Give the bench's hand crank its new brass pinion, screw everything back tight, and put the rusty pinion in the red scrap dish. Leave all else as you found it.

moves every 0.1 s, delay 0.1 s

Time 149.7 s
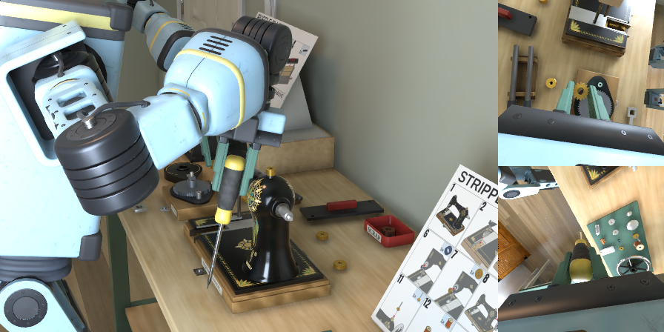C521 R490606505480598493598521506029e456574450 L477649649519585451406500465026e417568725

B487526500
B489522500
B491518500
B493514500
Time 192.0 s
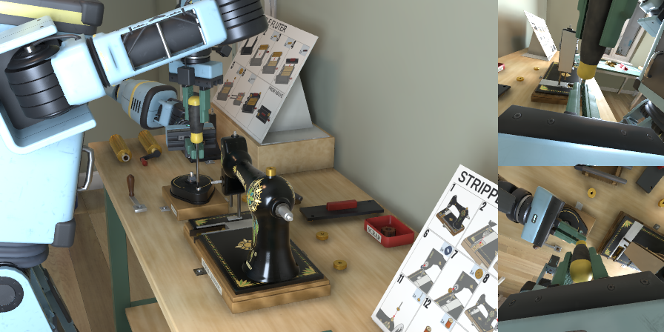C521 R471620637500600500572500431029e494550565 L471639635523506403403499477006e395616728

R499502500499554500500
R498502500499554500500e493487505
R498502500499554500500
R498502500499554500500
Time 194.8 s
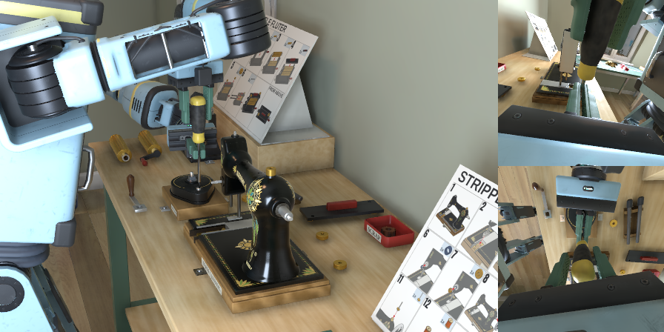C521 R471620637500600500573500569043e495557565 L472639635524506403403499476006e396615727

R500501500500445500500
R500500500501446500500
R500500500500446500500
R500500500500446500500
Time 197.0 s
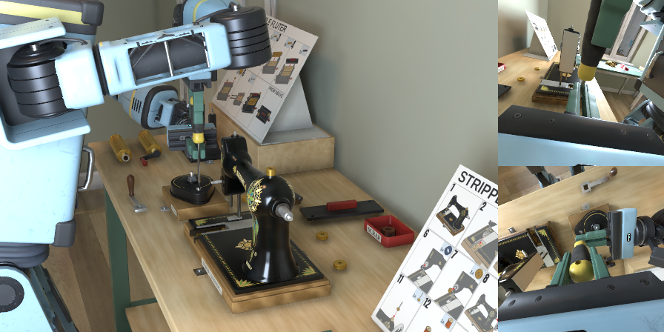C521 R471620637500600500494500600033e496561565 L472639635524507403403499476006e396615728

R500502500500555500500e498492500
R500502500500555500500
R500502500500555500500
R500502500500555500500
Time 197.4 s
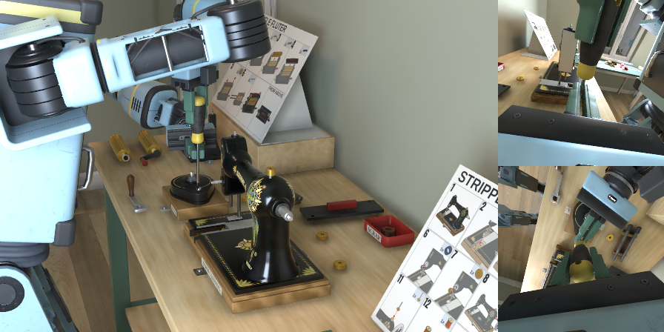C521 R471620637500600500570500572033e496557565 L471639635523507403403499477006e395615728

R500502500500554500500e498491501
R499502500500554500500
R499502500500554500500
R499502500500555500500
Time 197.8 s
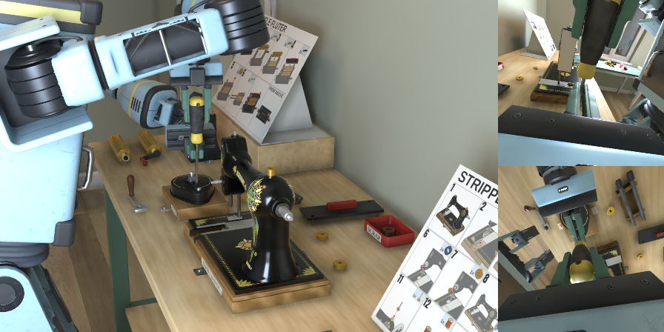C521 R471620637500600500600500497032e495554565 L471639635523507403403499477007e395615728

R499502500499555500500
R499502500499554500500e496489503
R499502500499554500500
R499502500499554500500
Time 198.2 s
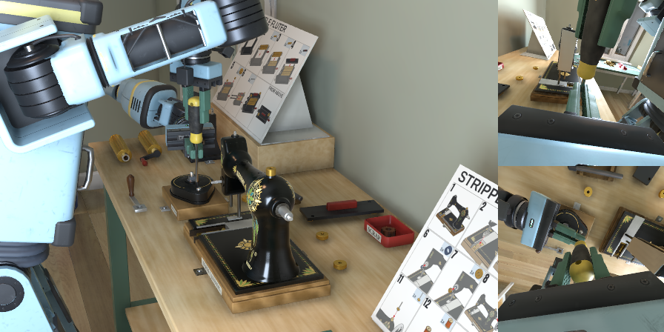C521 R471620637500600500565500424032e493550565 L471639636523507403403499477006e395615728

R498502500499555500500
R498502500499554499500e493485505
R498502500499554499500
R498502500499554500500
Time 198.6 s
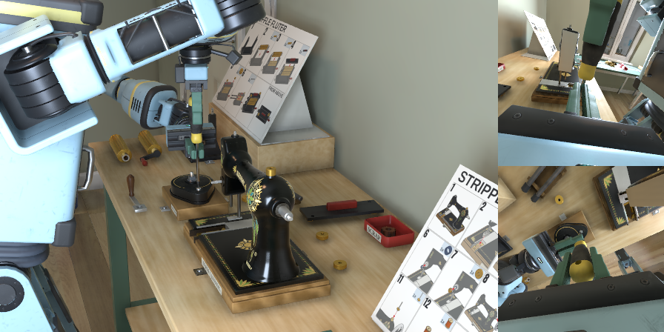C521 R471620637501600500487500401032e491544566 L471639635524506403403500476006e395616728

R499502500499554500500
R499502500499551500511
R498502500500532500500
hold
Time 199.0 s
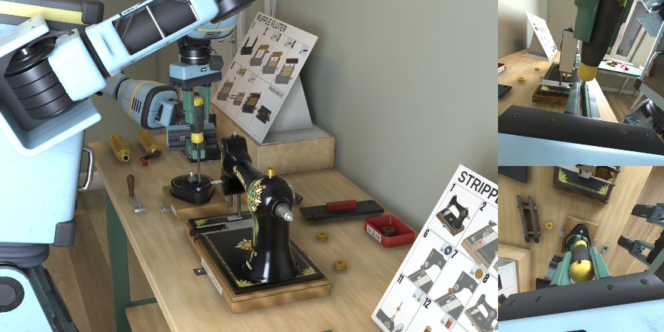C521 R471620637500600500422500437043e489540567 L472639635524507403403500476006e396616728

hold
R500500499500496500500
R500500500500477500500
R500500500500456500500
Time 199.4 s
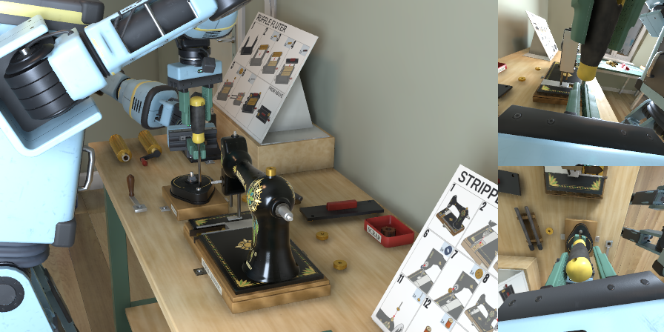C521 R471620637500600500424500435043e489540567 L472639635524507403403500476006e396616728

R500500500500447500500
R500500500500446501500
R500500500500446501500e504510498
R500500500500445500500
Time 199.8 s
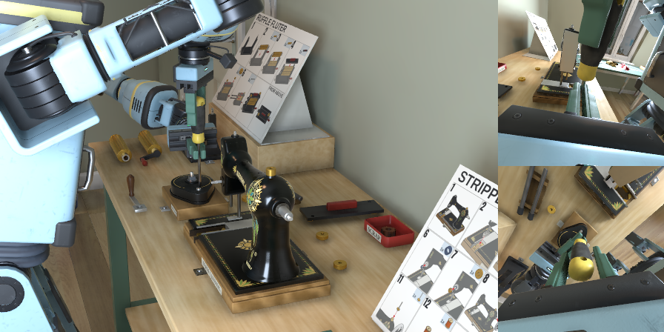C521 R471620637500600500493500400043e492546566 L472639635524507403403500476006e396615727

R500500500501445500500
R500501500501446500500
R500500500500446500500
R499500500500446500500
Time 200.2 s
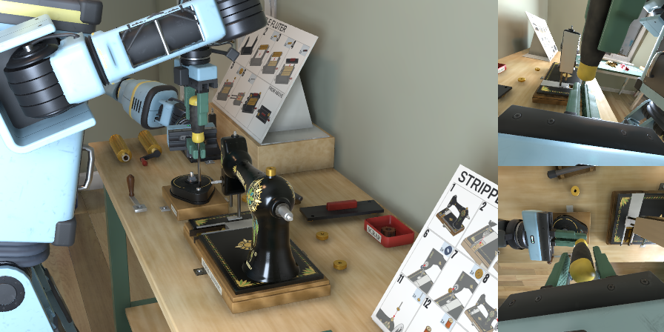C521 R471620637500600500570500428043e494551565 L472639635524507403403500476006e396615727

R500500500500446500500
R500500500500446500500
R500500500500446501500
R500500500500446501500e502506499
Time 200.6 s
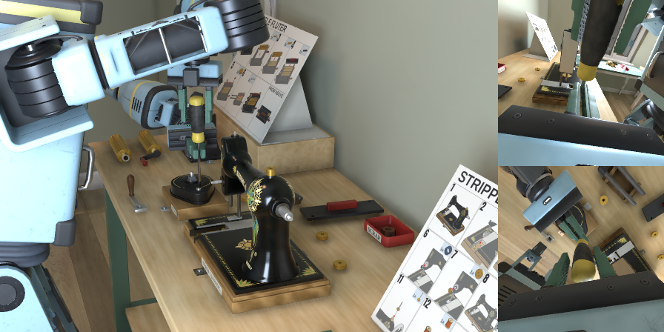C521 R471620637500600500600500503043e495556565 L472639635524506403403500476006e396615727

R500499500501445500500
R500499500501446500500
R500500500500446500500
R500500500500446500500
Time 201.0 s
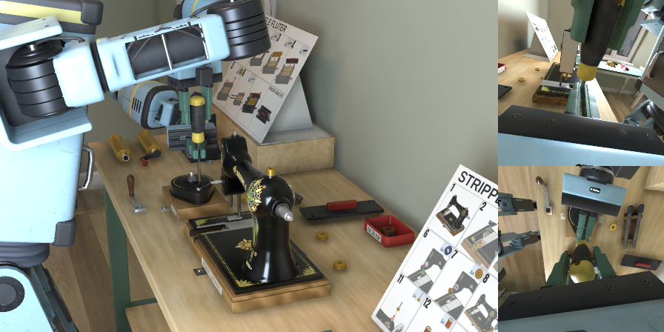C521 R471620637500600500565500576043e496559565 L472639635524506403403500476006e396616727

R500500500500446501500
R500500500500446501500e501504500
R500500500500445500500
R500500500500450500500
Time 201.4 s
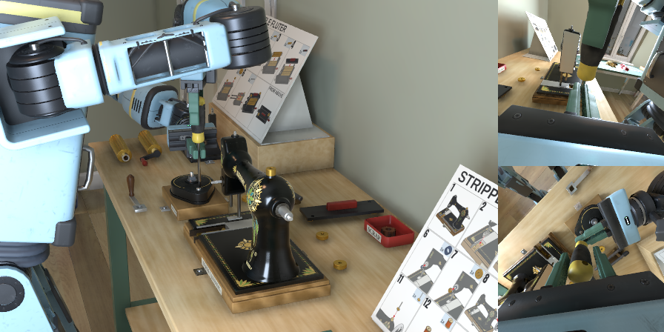C521 R471620637500600500487500599043e496561565 L472639635524506403403500476006e396616727

R500500500500469500500
R500500500
R500500500500498500500
R500500500500500500460
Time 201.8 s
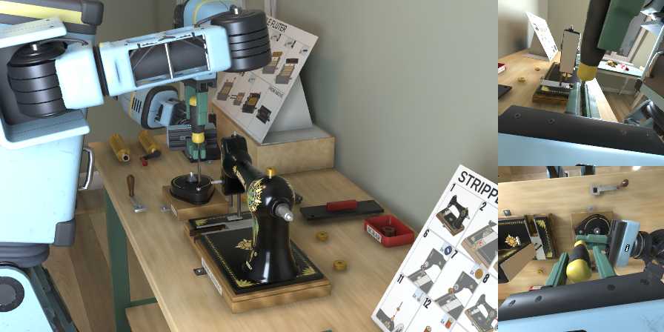C521 R471620637500600500451500587043e496562565 L472639635524506403403500476006e396616727

R500500500500501500460
R500500500500500500460
R499500500500500500468
hold
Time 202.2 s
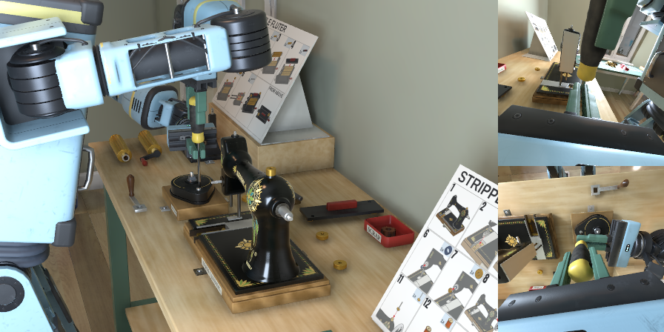C521 R471620637500600500451500587031e496562565 L472639635524506403403500476006e395616727

hold
R500500501
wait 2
R500500500501523500500
R500501500501546500500
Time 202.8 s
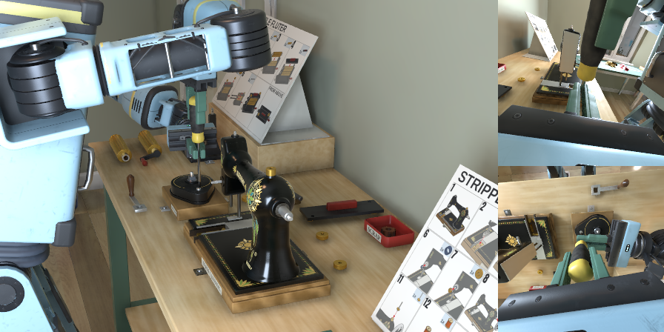C521 R471620637500600500464500593031e496562565 L472639635524506403403500476006e396616727

R500501500500554500500
R500501500500554500500e499492500
R500501500500554500500
R499501500500554500500
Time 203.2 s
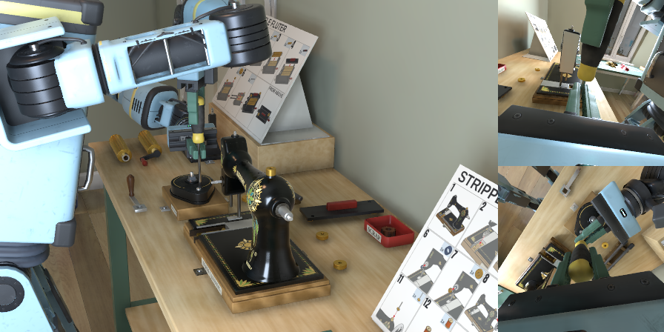C521 R471620637500600500544500590031e496559565 L472639634524506403403500476007e396616727

R499501500499555500500
R499501500499555500500
R500501500499554500500e497490501
R499501499500554500500
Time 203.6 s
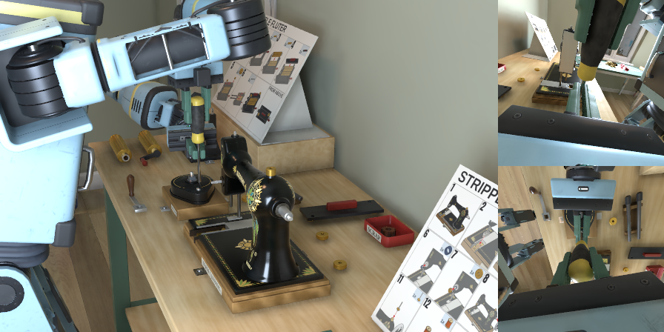C521 R471620637500600500596500528031e495556565 L472639635524506403403500476006e396616727

R499501499500554500500
R499501500499554500500
R499501500499554500500
R499501500499554500500
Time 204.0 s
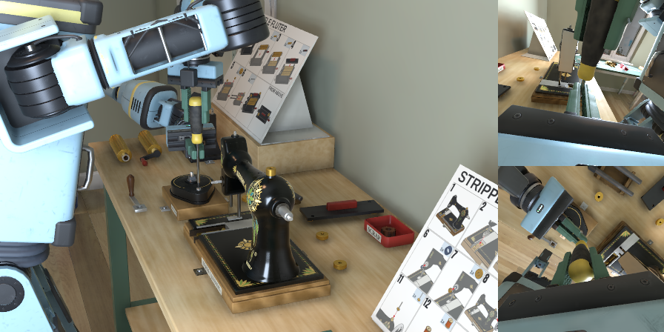C521 R471620637501600501585500448031e494552565 L471639635523506403403500476006e395616727

R499501500499555500500e496488503
R499501500499554500500
R499501500499554500500
R499501500499554500500
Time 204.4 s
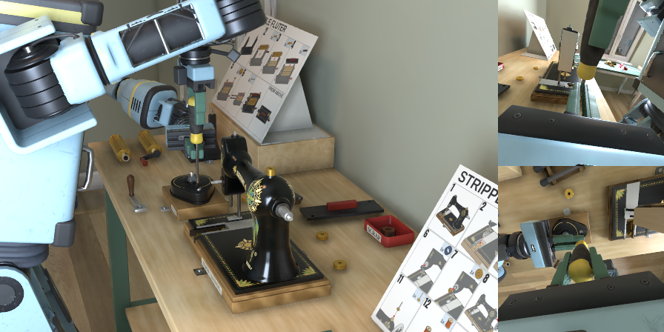C521 R471620637501600500519500402031e493548566 L471639635523507403403499477006e395615728

R499501499500555500500
R498501499500555500500e493486503
R498501500499554500500
R499501501499550501512
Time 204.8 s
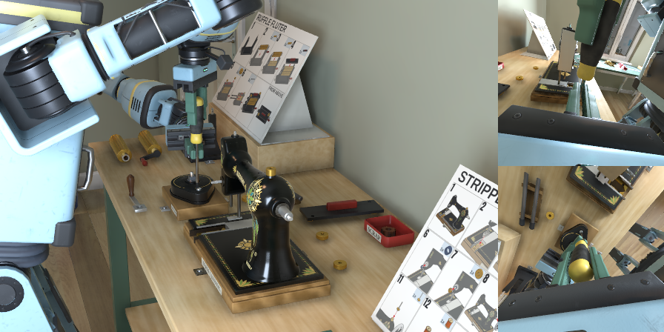C521 R471620637501600500440501420031e490542566 L471639635523507403403499477006e395615728

R499501500499531501500
R500500500500511500500
hold
R500500500500496500500
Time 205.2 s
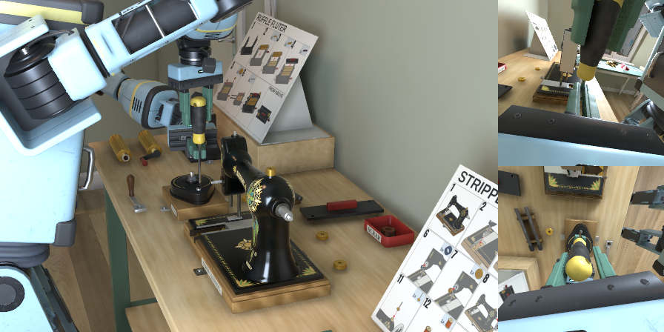C521 R471621637500600500420500440043e489540567 L472639635524507403403500476006e396615727

R500500500500478500500
R500500500500458500500
R500500500500449501500
R500500500500448500500
